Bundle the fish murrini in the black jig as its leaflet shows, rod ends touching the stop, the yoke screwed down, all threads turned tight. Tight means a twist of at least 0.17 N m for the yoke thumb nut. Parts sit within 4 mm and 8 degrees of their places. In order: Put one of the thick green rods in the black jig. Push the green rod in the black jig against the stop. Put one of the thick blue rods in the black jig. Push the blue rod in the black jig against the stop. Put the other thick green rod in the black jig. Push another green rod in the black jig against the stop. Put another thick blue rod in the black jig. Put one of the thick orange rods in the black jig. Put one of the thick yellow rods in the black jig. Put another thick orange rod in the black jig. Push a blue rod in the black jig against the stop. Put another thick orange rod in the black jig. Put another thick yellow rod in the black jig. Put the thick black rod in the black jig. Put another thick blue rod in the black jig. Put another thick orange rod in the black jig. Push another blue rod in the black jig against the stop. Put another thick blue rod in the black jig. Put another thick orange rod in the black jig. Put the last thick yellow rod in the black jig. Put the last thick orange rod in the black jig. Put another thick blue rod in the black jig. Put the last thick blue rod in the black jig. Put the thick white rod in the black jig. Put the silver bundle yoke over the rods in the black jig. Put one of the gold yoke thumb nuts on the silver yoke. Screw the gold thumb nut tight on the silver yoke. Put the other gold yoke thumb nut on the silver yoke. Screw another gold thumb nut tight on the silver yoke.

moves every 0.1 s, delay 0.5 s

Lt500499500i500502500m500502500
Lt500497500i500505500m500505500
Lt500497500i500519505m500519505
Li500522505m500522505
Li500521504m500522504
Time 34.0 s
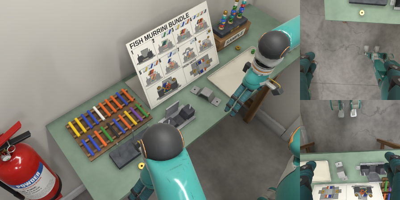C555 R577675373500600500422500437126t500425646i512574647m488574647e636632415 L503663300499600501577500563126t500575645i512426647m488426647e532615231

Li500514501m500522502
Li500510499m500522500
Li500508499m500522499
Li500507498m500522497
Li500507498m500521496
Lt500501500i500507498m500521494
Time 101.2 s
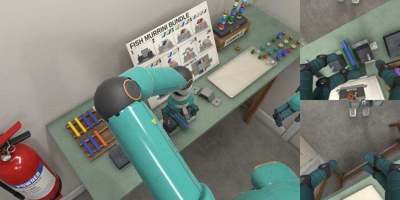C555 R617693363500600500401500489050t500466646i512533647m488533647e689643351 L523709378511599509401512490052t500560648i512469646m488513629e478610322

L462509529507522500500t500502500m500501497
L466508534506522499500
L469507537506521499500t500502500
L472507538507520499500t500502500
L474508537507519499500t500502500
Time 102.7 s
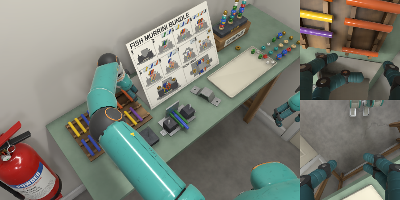C555 R616693363500600500401500489050t500466646i512533647m488533647e689643351 L479722412525595519429504571065t500574645i512469646m488515623e472644329

L500513499
L500507500
Lt500499500
hold
L500500500
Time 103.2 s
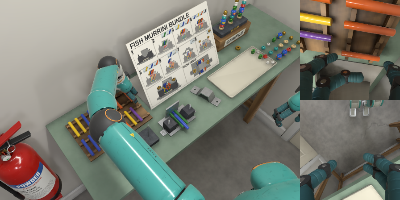C555 R616693363500600500401500489050t500466646i512533647m488533647e689643351 L479726411525595519430504571064t500574645i512469646m488515623e472646330

Lt500498499i500507500
Lt500497499
Lt500495500
Lt500494500i500502500
Lt500491501i500502500
Lt500491501i500504500
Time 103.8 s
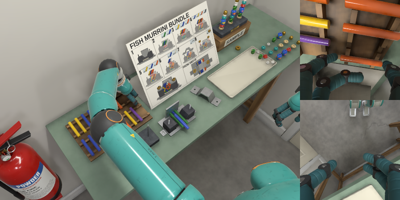C555 R616693363500600500401500489050t500466646i512533647m488533647e689643351 L479728412525595519429504571062t500571646i512470646m488515623e472648330

Lt500492501i500506499
Lt500494502i500510498
Lt500497502i500512497
hold
hold
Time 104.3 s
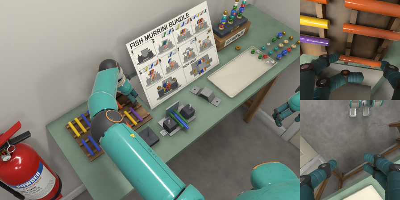C555 R616693363500600500401500489050t500466646i512533647m488533647e689643351 L479728412525595519429504571054t500565645i512472647m488515623e472648330

L499490500
L501479499
L507477492499500501500
L515482483498500502500
L523487474497499503500
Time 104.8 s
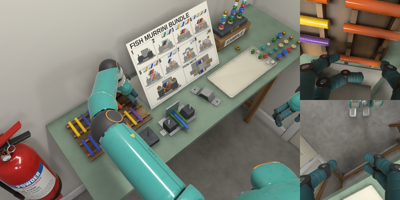C555 R616693363500600500401500489050t500466646i512533647m488533647e689643351 L479728411525595519429504571055t500567646i512474647m488515623e472647330

L529490467497500504500e492469482
L532492465496500505500e496471485
L535491466496500505500
L537494468495500505500
L540490473496500505500
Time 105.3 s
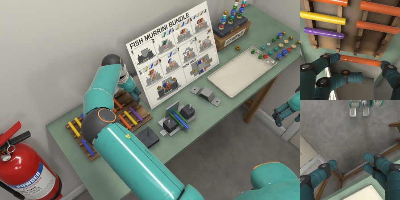C555 R616693363500600500401500489050t500466646i512533647m488533647e689643351 L485718405521596517429504570055t500567646i512475647m488515623e468636324

L543490478496500505500
L546491482495500505500
L547491487496500505500
L547491491496500505500e529486521
L546491493496500504500e532486521
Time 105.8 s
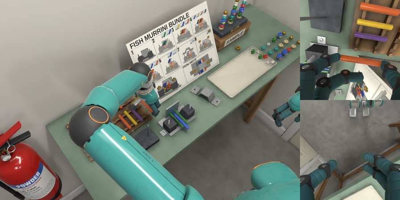C555 R616693363500600500401500489050t500466646i512533647m488533647e689643351 L504713387512599511429501570055t500567646i512475647m488515623e468623318

L542493494496500504500
L532502496498500503500
L520513498499500502500
L507526501
L499534504
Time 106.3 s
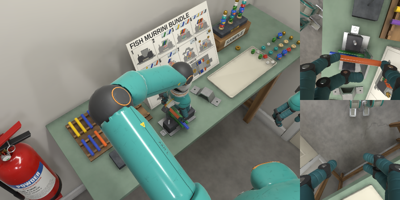C555 R616693363500600500401500489050t500466646i512533647m488533647e689643351 L529708379502600504429499570055t500567646i512475647m488515623e482615328

L497532504
L498523503
L499511501
hold
hold
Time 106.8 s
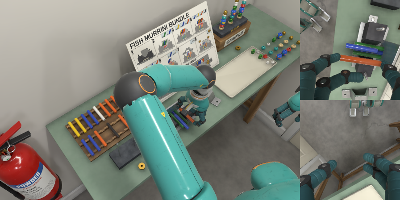C555 R616693363500600500401500489050t500466646i512533647m488533647e689643351 L539717378499600501429498570055t500567646i512475647m488515623e490619336

hold
Lt500503500i500497500
Lt500495503i500492500
Lt500493504
Lt500494504i500493500
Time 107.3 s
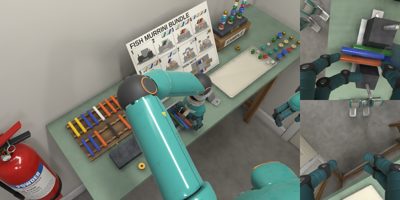C555 R616693363500600500401500489050t500466646i512533647m488533647e689643351 L538723379499600502429498570055t500567646i512475647m488515623e491622338

Lt500502500i500499500
L500501500t500509497i500502500
Lt500515494i500503500
Lt500514494
Lt500507498
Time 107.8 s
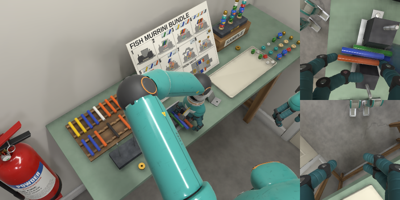C555 R616693363500600500401500489050t500466646i512533647m488533647e689643351 L538723379499600502429498570055t500563649i512467647m488515623e491622338

Lt500504499
Lt500502500
Lt500505498
L499498501t500507497
L500489500t500509496
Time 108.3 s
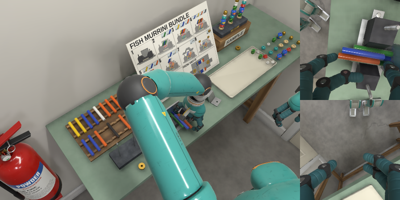C555 R616693363500600500401500489050t500466646i512533647m488533647e689643351 L539724379499600501429499570065t500575645i512469647m488515623e491623338

L500478500t500511495
L499465500t500509495
L496457501t500507496e495477486
L486461503e491480484
L474473502499500500500t500499500
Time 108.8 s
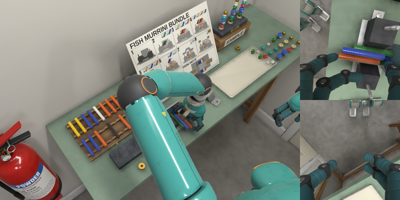C555 R616693363500600500401500489050t500466646i512533647m488533647e689643351 L539722378499600501429499570067t500576645i512469647m488515623e491622337

L462485503t500494503
L454494504499500499500t500493503
L452501503t500493503
L452502503
L452504504500500500500t500496501
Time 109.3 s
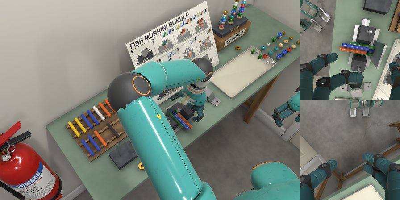C555 R617693363500600500401500489050t500466646i512533647m488533647e689643351 L532704379499600501429498570074t500583642i512469647m488515623e485613330

L453508504e485508488
L455513503499500500500t500498500e488509491
L457519503e489514495
L464529503e492517500
L474535503500500500500
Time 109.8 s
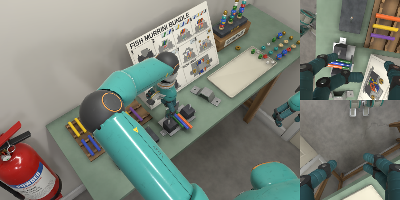C555 R616693363500600500401500489050t500466646i512533647m488533647e689643351 L506703382500600500429500570065t500574645i512469647m488515623e472617320

L486532502t500501500
L495526500t500502500
L500514500
hold
hold
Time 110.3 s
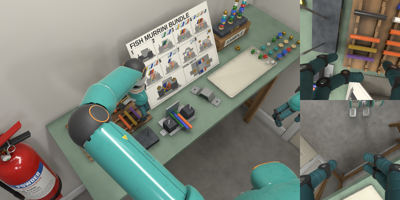C555 R616693363500600500401500489050t500466646i512533647m488533647e689643351 L485716383501600499429501570063t500572645i512469647m488515623e467625318

hold
L500500500t500499500
L500501500
L502505499t500498500
L503509498500501500500
L502511498
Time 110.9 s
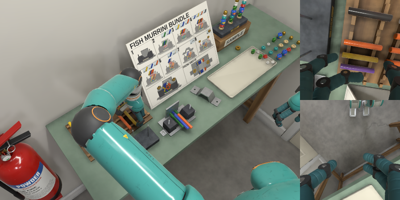C555 R616693363500600500401500489050t500466646i512533647m488533647e689643351 L484723383500600499429501570065t500574645i512469647m488515623e467628320

L501511499
L500507500t500502500
hold
L500500500
hold
Lt500497500i500506500
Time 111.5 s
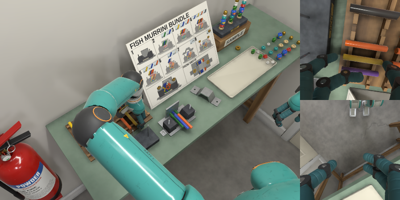C555 R616693363500600500401500489050t500466646i512533647m488533647e689643351 L485728383501600499429501571063t500572645i512469647m488515623e467630321

hold
hold
Lt500497500
Lt500495500
Lt500493500
Lt500494500i500502499
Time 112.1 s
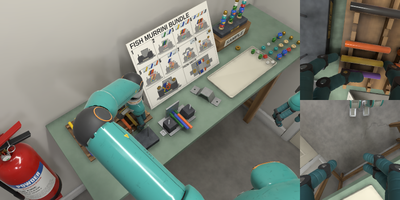C555 R616693363500600500401500489050t500466646i512533647m488533647e689643351 L485728383500600499429501571061t500572646i512473647m488515623e467630321

Lt500493500i500504499
Lt500495501i500506498
Lt500498501i500509498
Lt500499502i500510497
Lt500497502i500511497
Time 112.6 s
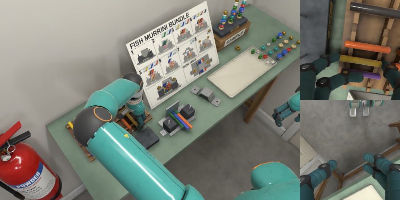C555 R616693363500600500401500489050t500466646i512533647m488533647e689643351 L485728383501600499429501571056t500567645i512473647m488515623e467630321

hold
L500498500
L500489500
L501478500
L504466499
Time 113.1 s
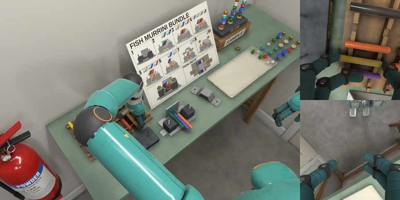C555 R616693363500600500401500489050t500466646i512533647m488533647e689643351 L485728383501600499429501571056t500569645i512476646m488515623e467630321

L509458498
L519458497e504476492
L530463496500500500500
L539474493
L544484492
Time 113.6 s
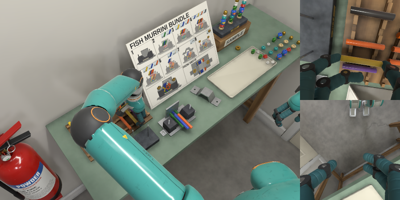C555 R616693363500600500401500489050t500466646i512533647m488533647e689643351 L485719383500600499429501571056t500569645i512476646m488515623e466626318

L547494491500500501500
L548502491
L548507491501500500500
L546510491501500500500
L542515492e524497520
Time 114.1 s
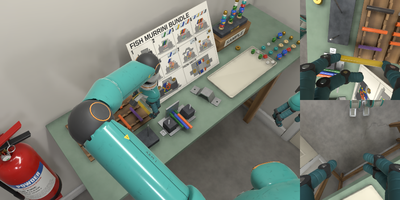C555 R616693363500600500401500489050t500466646i512533647m488533647e689643351 L503702380500600500429500571056t500569645i512476646m488515623e470616317

L536522494500500500500
L521532499
L506539502500500500500
L499534503
L498523502501500500500
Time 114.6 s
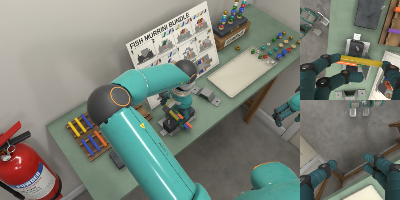C555 R616693363500600500401500489050t500466646i512533647m488533647e689643351 L528706374499600501429499571056t500569645i512476646m488515623e481613326

L499511501
hold
hold
hold
Lt500497502i500492500
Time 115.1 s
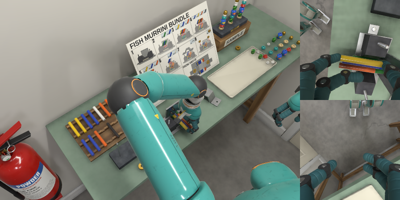C555 R616693363500600500401500489050t500466646i512533647m488533647e689643351 L533723374499600501429498571056t500569645i512476646m488515623e486621334

Lt500493504
hold
Lt500494503i500494500
Lt500501501i500499500
L500501500t500508498i500501500
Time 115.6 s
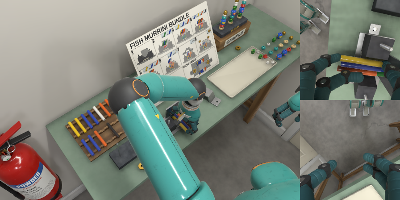C555 R616693363500600500401500489050t500466646i512533647m488533647e689643351 L533724374499600501429498571056t500568646i512475646m488515623e486621335

Lt500515494i500503500
Lt500515494
Lt500515493
Lt500508496
Lt500510495
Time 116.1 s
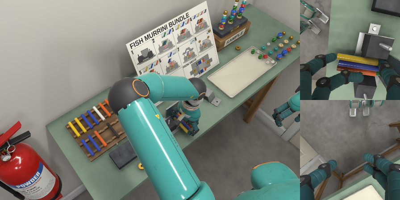C555 R616693363500600500401500489050t500466646i512533647m488533647e689643351 L534724374499600502429498571058t500566649i512467646m488515623e487621335

hold
L499498501t500506497
L499489501t500503498
L500477501t500499500
L500467500t500496501
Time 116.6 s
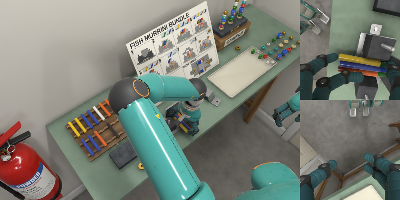C555 R617693363500600500401500489050t500466646i512533647m488533647e689643351 L534724374499600501429498571068t500578644i512469646m488515623e487621335

L498465501
L490476506t500495502
L479490512
L468500517499500499500
L460505521e488510495
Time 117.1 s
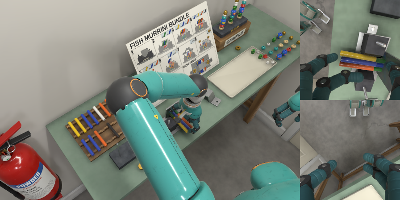C555 R616693363500600500401500489050t500466646i512533647m488533647e689643351 L534715374499600502429498571068t500577644i512469646m488515623e485617332

L456507520e488510495
L454507515500500500500e486511493
L452509506499500500500e483512490
L452507500500500499500e481508485
L452509492
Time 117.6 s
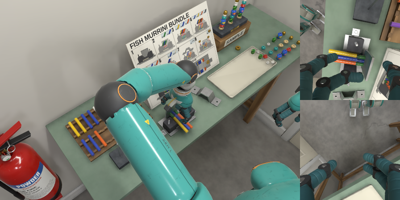C555 R616693363500600500401500489050t500466646i512533647m488533647e689643351 L520710382499600501429499570063t500572646i512469646m488515623e479617328

L454508487500500500500
L458507487500500500500t500501500
L465510488
L479516492
L491519497
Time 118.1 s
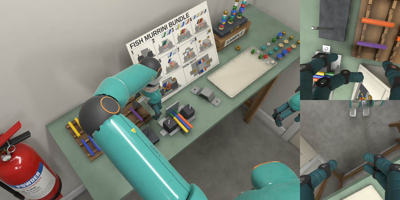C555 R616693363500600500401500489050t500466646i512533647m488533647e689643351 L494714384500600500429500570063t500572646i512469646m488515623e470623321

L498513500
hold
L500500500500500500500t500499500
hold
L500501500
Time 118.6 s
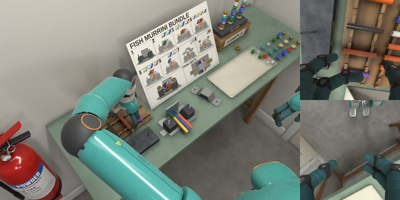C555 R616693363500600500401500489050t500466646i512533647m488533647e689643351 L479721379501600500429501571064t500573646i512469646m488515623e463627315

L501506499
L502511498
L502513498
L501512499
L500507500t500501500
hold
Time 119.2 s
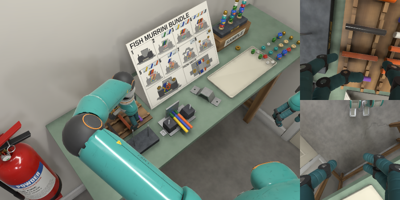C555 R616693363500600500401500489050t500466646i512533647m488533647e689643351 L479723379501600500429501571063t500572646i512469646m488515623e463628315

hold
Lt500497499i500506500
Lt500498499
Lt500498499
Lt500495500
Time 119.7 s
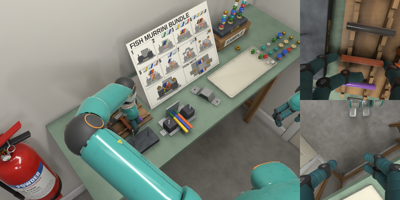C555 R616693363500600500401500489050t500466646i512533647m488533647e689643351 L479728379501600500429501571064t500573646i512469646m488515623e463630316

Lt500493501
Lt500491501
Lt500489501i500503501
Lt500489501i500505500
Lt500489501i500509499
Lt500493502i500512498
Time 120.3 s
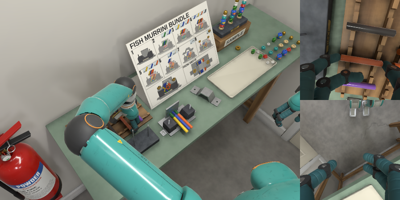C555 R616693363500600500401500489050t500466646i512533647m488533647e689643351 L479728379501600499429501571056t500568645i512474647m488515623e463630316

Lt500498502
Lt500497503
L500499500
L500490500
L501480501
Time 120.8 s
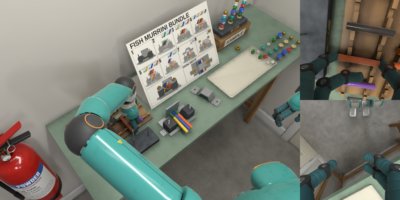C555 R616693363500600500401500489050t500466646i512533647m488533647e689643351 L479728379501600500429501571053t500563645i512471648m488515623e463630316

L511476505e505487501
L523481510
L535486515
L543488518
L546489517500500501500
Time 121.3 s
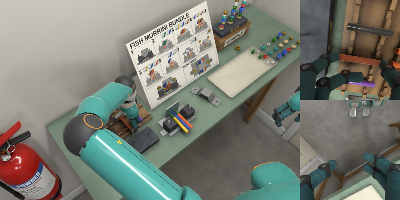C555 R616693363500600500401500489050t500466646i512533647m488533647e689643351 L479723379501600500429501571055t500566647i512473648m488515623e463628315

L548489514
L549489507501500500500
L550489501e522488514
L550490494
L548490489500500500500
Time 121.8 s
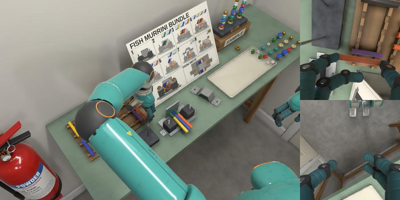C555 R616693363500600500401500489050t500466646i512533647m488533647e689643351 L499715386500600500429500571055t500566647i512473648m488515623e472624324

L546490486501500500500
L542492485
L533500488500500500500
L521510493
L508524499500500500500
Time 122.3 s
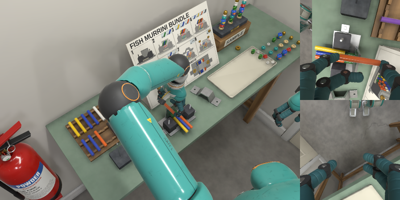C555 R616693363500600500401500489050t500466646i512533647m488533647e689643351 L526709385500600501429499570055t500566647i512473648m488515623e484618331

L499534503
L497532504
L497524503e506510507
L499512501e504503503
L500503500e501501501
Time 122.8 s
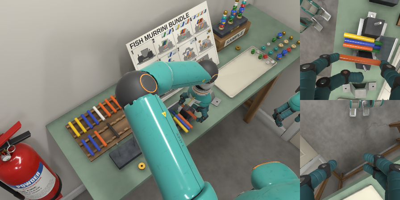C555 R617693363500600500401500489050t500466646i512533647m488533647e689643351 L541713380499600502429498571055t500566647i512473648m488515623e492617336

Le500501500
hold
hold
hold
hold
